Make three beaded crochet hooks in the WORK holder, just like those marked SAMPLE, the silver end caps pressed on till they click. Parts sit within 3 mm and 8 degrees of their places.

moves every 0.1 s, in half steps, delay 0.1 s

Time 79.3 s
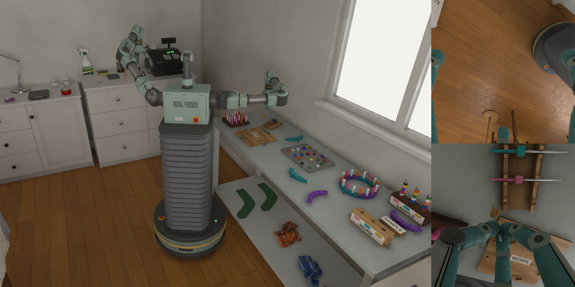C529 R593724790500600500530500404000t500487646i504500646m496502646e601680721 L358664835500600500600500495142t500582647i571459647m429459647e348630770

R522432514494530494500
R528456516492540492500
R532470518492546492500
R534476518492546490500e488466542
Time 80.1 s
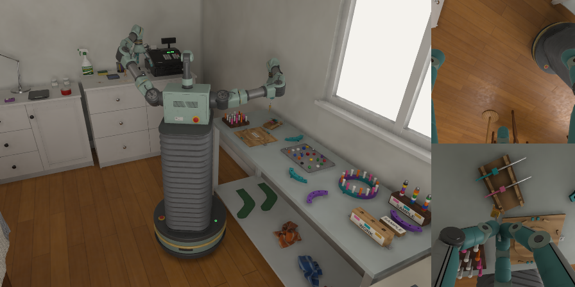C529 R603708796506599490486491401000t500487646i504500646m496502646e598669734 L358664835500600500600500495142t500582647i571459647m429459647e348630769

R522484510494528494500e486476534
R514490504496518496500e490484522
hold
R502496498
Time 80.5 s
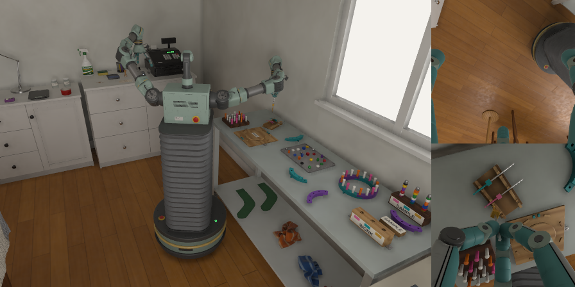C529 R608706798507599485468488406000t500487646i504500646m496502646e595664739 L358664835500600500600500495142t500582647i571459647m429459647e348630769

hold
hold
hold
hold
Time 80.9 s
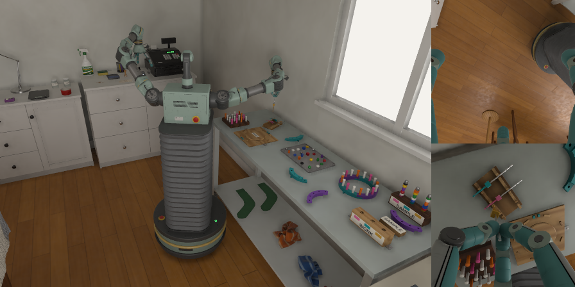C529 R608706798508598484467488407000t500487646i504500646m496502646e595663739 L358664835500600500600500495142t500582647i571459647m429459647e348630769

R496496498
hold
hold
hold
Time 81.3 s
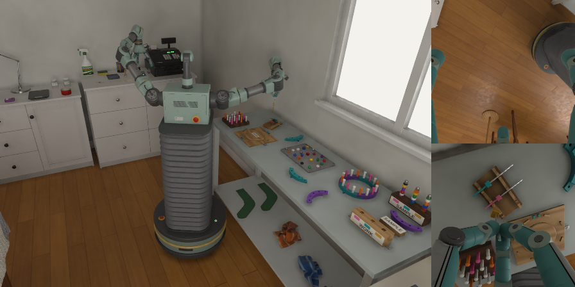C529 R608706798508598484467488406000t500487646i504500646m496502646e595663739 L358664835500600500600500495142t500582647i571459647m429459647e348630769

B499500499
B493496493
B481488481
B468480467
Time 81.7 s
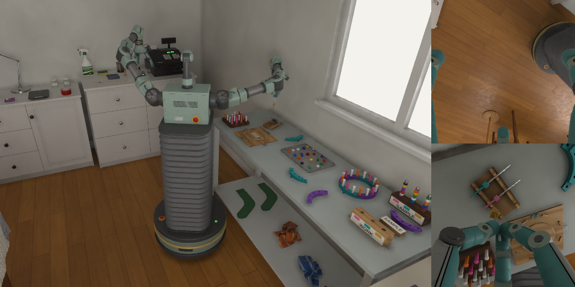C529 R610705795508598484466487407000t500487646i504500646m496502646e596663737 L360665836501600499600499494142t500582647i571459647m429459647e349630769

B457475457
B451472452
B451471452
B456474456
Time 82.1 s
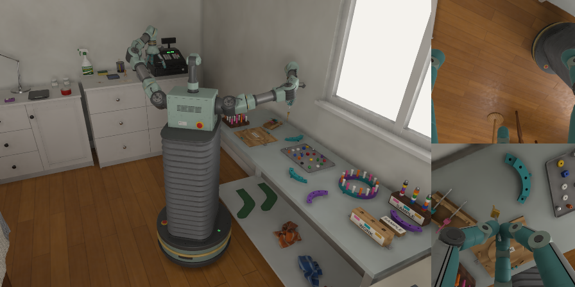C529 R631706753505599484454488412000t500487646i504500646m496502646e608663702 L389663825500600500598500481142t500582647i571459647m429459647e365629763

R492496511 B465480464
B477487476
B490494489
B493493491
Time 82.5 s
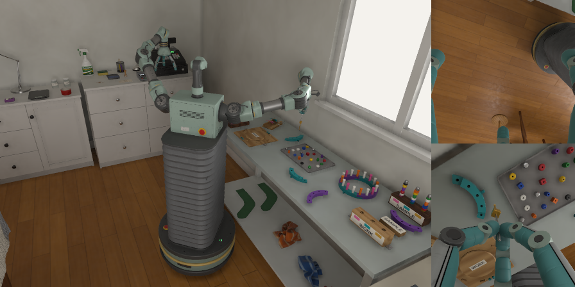C529 R641705723503599484446488417000t500487646i504500646m496502646e614663671 L407663817500600500596500472142t500582647i571459647m429459647e381630757

B485485480
B473473466
B464465456
B459461452
